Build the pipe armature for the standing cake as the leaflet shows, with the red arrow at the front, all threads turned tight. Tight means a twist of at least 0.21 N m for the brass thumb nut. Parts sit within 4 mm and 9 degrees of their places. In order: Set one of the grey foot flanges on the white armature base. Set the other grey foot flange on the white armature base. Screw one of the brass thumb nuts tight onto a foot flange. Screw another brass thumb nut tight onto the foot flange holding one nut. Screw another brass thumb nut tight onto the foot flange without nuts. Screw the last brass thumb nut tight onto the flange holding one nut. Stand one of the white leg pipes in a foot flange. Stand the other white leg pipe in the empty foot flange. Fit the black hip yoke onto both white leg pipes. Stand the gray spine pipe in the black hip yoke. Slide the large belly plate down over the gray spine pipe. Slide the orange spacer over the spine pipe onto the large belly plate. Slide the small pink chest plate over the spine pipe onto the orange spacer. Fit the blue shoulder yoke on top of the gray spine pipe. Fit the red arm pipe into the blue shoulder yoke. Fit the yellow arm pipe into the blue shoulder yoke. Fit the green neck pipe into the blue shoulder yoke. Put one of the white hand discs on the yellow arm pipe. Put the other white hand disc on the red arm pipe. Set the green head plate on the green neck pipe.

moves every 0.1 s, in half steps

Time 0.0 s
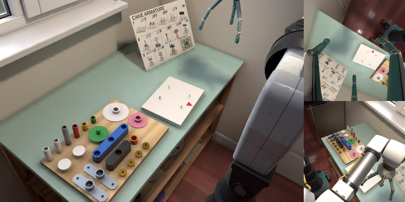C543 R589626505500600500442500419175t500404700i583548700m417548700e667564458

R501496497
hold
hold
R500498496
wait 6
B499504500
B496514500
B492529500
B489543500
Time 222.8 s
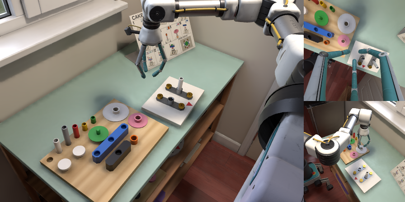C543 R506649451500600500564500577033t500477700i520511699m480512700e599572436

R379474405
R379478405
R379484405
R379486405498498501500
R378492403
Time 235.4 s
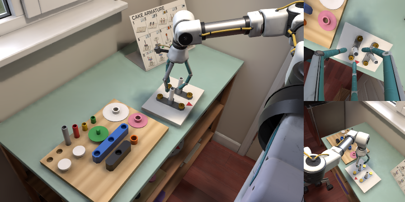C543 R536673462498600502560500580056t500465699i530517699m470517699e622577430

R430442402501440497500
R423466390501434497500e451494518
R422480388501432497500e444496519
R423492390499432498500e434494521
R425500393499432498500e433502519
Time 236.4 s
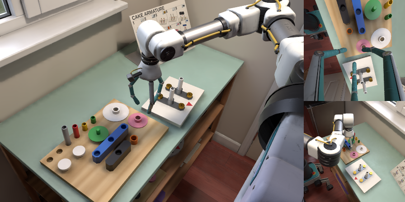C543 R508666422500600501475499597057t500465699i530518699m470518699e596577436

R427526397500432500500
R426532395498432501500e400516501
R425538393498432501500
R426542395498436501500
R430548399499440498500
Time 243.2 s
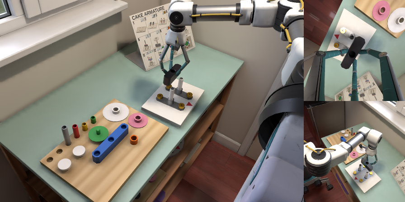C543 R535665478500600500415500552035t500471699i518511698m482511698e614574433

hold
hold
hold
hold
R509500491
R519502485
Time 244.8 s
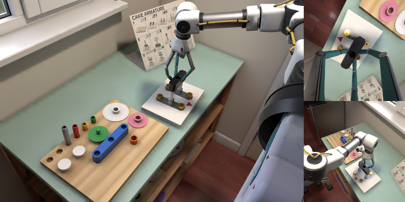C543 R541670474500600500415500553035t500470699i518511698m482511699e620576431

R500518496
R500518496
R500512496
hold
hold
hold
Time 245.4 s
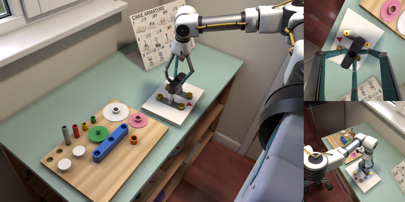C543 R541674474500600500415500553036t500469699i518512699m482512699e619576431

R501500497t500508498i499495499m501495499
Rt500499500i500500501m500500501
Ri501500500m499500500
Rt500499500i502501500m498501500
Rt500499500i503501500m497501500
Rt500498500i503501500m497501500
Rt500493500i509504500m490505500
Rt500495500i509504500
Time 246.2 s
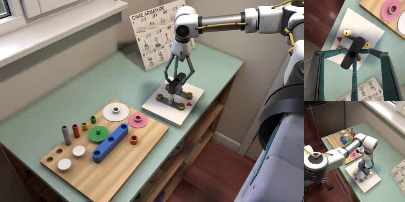C543 R541674474500600500415500553047t500465699i523514699m477515699e619576431

Rt500498500m493503500
Rt500502500
hold
Ri501501501
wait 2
R501482497
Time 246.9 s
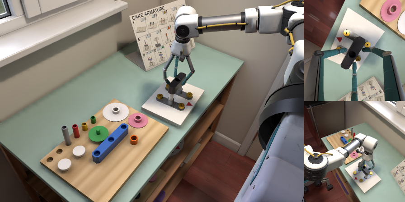C543 R541674474500600500415500553058t500464699i531518700m470518699e619576431

R497464495t500502501i497498500m501499501
R484438488t500508501i493495500m506496501
R468420475500498500500t500512500i490494500m510494500
R438418454500496500500t500505499i494496499m506496499e475480512
R410426436t500502500i499499500m501499500
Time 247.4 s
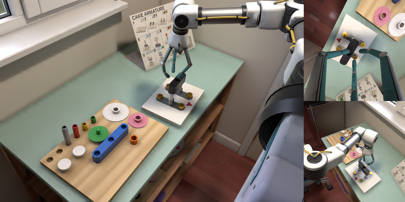C543 R536663470500600500414500552037t500474699i521512699m478512699e619575431

R390442421500496500500t500502500i498499500m501499500
R379456414500496500500t500507498i493496498m507496498
R375470411500494500500t500502500i499500500m502499500
R372478409500494500500
R372484409500494500500t500498501
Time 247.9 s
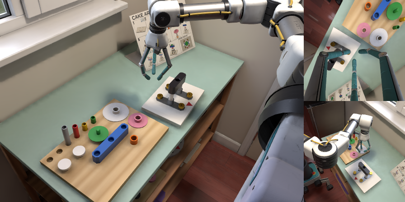C543 R512656455500600500413500549033t500477700i520511699m480511699e604572435

R371490407500494500500e387492515
R371496407
R371498407500494500500
R372502409
R372504409500494500500
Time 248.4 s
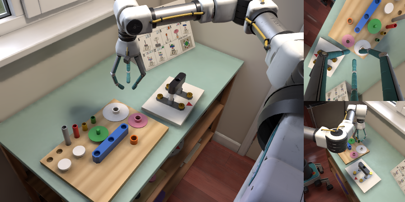C543 R488655437501600500411501546033t500477700i520512699m480511699e581571437

R372508409499494503500e375506485
R372512409499494503500e375506478
R372514409499494503500e376508470
R372518409e374512462
R372522409501494502500e369516454
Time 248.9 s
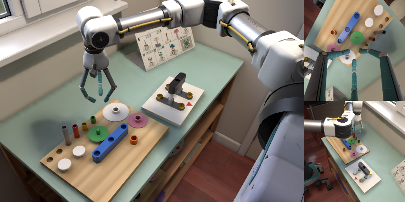C543 R465658422501600500410501543033t500477700i520512699m480511699e556572432

R374526410e370522447
R382530415e378524442
R392532421501496502500e391526439
R408534432e409526443
R426534445
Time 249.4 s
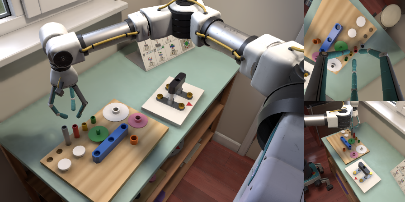C543 R443664407501600500408501540033t500477700i520512699m480511699e533576421

R445532459501498502500
R463530470
R478524480
R487518489
R494512494
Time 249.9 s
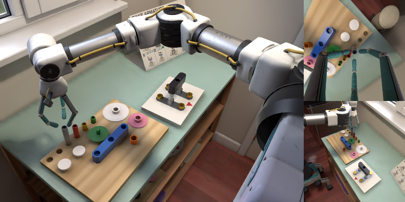C543 R435670401500600500408500539033t500477700i520512699m480511699e525580415

hold
R500502496
hold
hold
hold
R501510497
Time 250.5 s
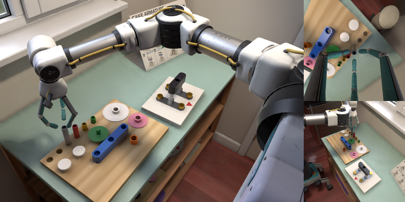C543 R435671401500600500408500539033t500477700i520512699m480511699e524581415

R501526497
R502550499
R502570499
R503580496e493540488
R503582496
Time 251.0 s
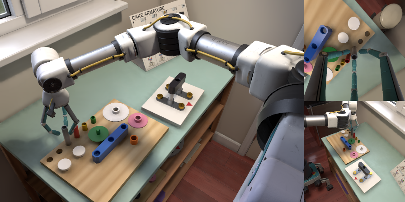C543 R435681401500600500408500539033t500477700i520512699m480511699e524586414

R501570497
R501558497
R501542497
R501528497
R501516497
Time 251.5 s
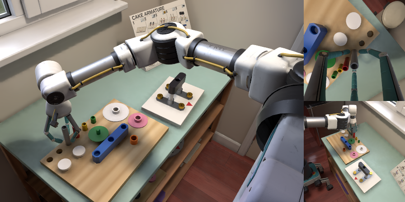C543 R435692401500600500408500539033t500477700i520512699m480511699e523592411

hold
hold
Rt500503500i498499500m502499500
Rt500509500i493496500m507496500
Rt500502500i498499500m502499500
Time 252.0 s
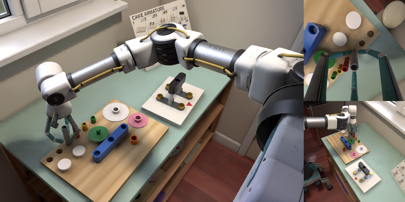C543 R435693401500600500408500539023t500483700i516509699m484509699e523592411

Rt500506498i492495498m508496498
Rt500505500i497498500m503498500
Rt500504501i497498501m503498501
Rt500500499i498499499m502499499
Rt500504497i492496496m508495496
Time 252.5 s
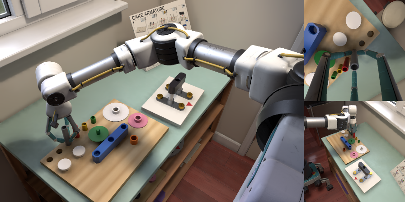C543 R435693401500600500408500539018t500485699i513508699m487508699e523592411

Rt500509496i488493494m513493494
hold
Ri489494496m512494496
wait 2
R501484497
R501466497
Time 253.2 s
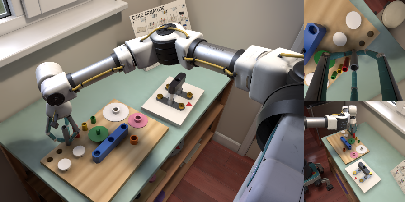C543 R435693401500600500408500539015t500486698i512507698m488507698e523592411

R501438497
R501414497e506454515
R501390497e507442517
R506376499e511434519
R526382513e532438533
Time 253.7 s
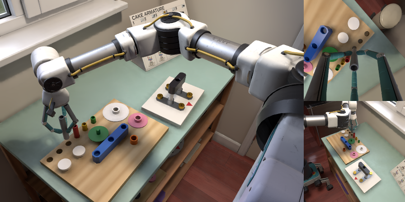C543 R435677401500600500408500539015t500486698i512507698m488507698e524584414

R551396531e555446545
R581418551499498498500e580456558
R602432565e605464565
R618446572e617470566
R622454576e625472561
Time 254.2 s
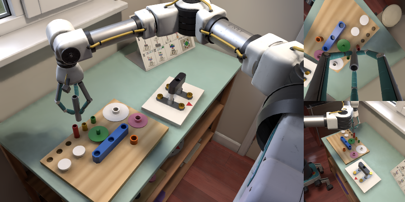C543 R449661410500600500408500539015t500486698i512507698m488507698e539575425

R625460577
R626464579499498498500
R626468579
R629472580
R629474580
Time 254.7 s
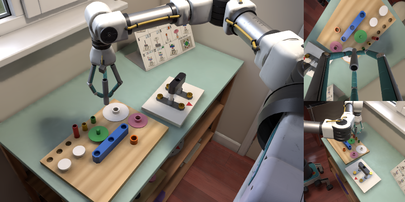C543 R473655426500600500407500538015t500486698i512507698m488507698e564571435

R629476580502498499500e631492517
R629478580e629490511
R629480580
R629482580499498498500
R627484580
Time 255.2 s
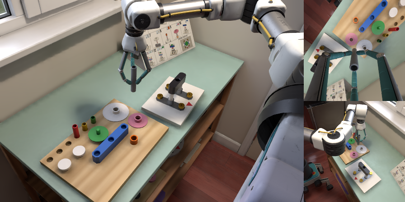C543 R498651443500600500407500537015t500486698i512507698m488507698e589570437

R629486580
R629490580500498500500
R630494581
R629498580502498499500e599504477
R621502574e587502475
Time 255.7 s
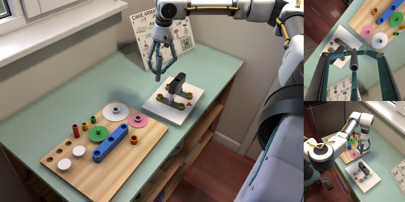C543 R522650459500600499407500536015t500486698i512507698m488507698e611572434

R611506569
R594510558
R576514547
R556518535
R540520523
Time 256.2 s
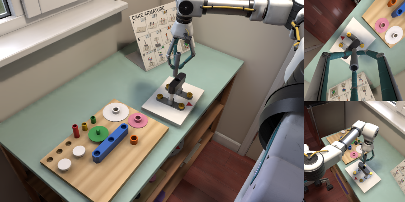C543 R540652471500600500407500536015t500486698i512507698m488507698e622572430

R526518513
R515514506
R507508501
R503504498
hold
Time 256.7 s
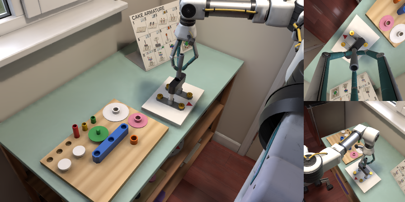C543 R543656473500600500407500536015t500486698i512507698m488507698e624573429

hold
hold
R501506493503500501500
R500514491504498500500
R500518491
R501516493504500500500
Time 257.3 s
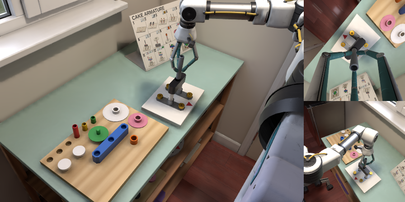C543 R543658473500600501406500535015t500486698i512507698m488507698e624573429

R500514496
R500514496
R501514497500500500500
R501516497
R501518497
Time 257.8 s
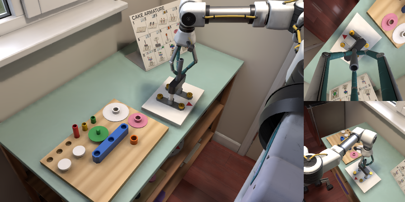C543 R543661473500600502406500535015t500486698i512507698m488507698e624574429

R501520497
hold
hold
hold
hold
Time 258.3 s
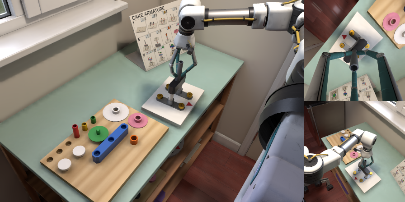C543 R543664473500600502406500535015t500486698i512507698m488507698e624574429

Rt500508498i490493497m513494495
hold
Rt500506498i492495497m509495496
Rt500502499i497499499m503498499
Rt500499500i500501500m499500501
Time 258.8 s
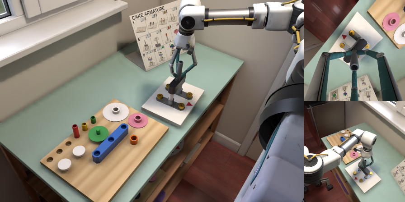C543 R543664473500600502406500535017t500485698i513507699m487508698e624574429

Rt500499500i501501500m499500500
Rt500498500m498501500
Rt500498500i502501500
Rt500495500i504502500m496502500
Ri505503500m495503500
Rt500496501
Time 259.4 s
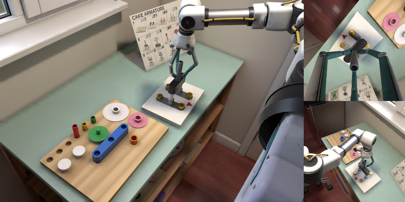C543 R543664473500600502406500535030t500479698i518511699m481511699e624574429

Ri502501501m498501501
hold
Rt500499500
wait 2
R500482496
R500462496
R501426497
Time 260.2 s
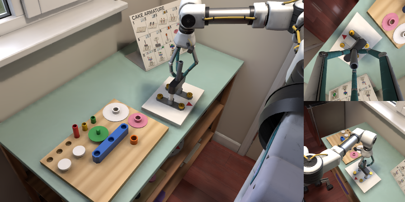C543 R543661472500600502406499535033t500476699i520511700m480511700e624574429

R500396496t500498500i503502500m497502500
R493378495t500494500i506503500m494503500
R483380489i505503500
R454410480
R424448467
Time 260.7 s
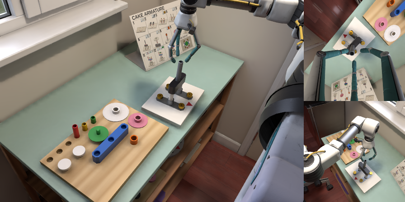C543 R541643472500600502406499535045t500471699i525514700m475514700e624572429

R396490457499498498500
R378524449
R372550447498498501500
R371566446498498501500e398498527
R377578447498498501500e394498522
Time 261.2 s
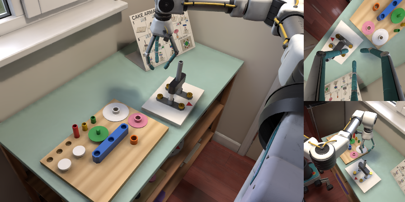C543 R517648462501600501406500534046t500470699i525515700m474514700e607572435

R378582449
R382588449500496500500
R386592451
R389598452499496503500
R391600453499498503500
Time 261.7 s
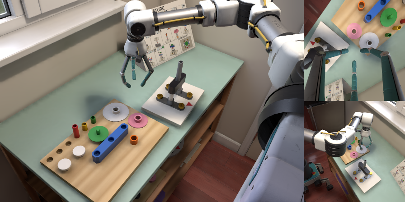C543 R496664454501600501405501532046t500470699i525515700m474514700e585575437

R401600457499498503500
R411596460
R429586466e423540485
R444576474
R462560480501498502500
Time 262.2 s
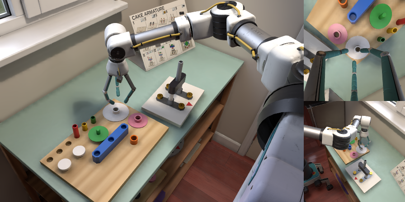C543 R479684447501600500405501532046t500470699i525515700m474514700e567583435

R474548487
R485534490
R493524495
hold
R498506497
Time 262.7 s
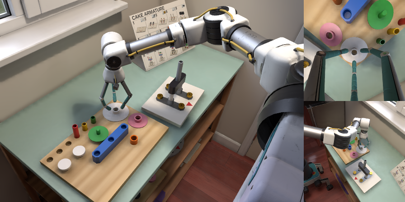C543 R476690446500600500405500531046t500470699i525515700m474514700e563587433

R501502497
hold
hold
hold
R501506497
R503518498
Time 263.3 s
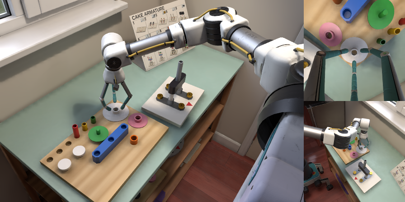C543 R476691446500600500405500531046t500470699i525515700m474514700e563587433

R503528498
R502532499
R501528497
R501522497
hold
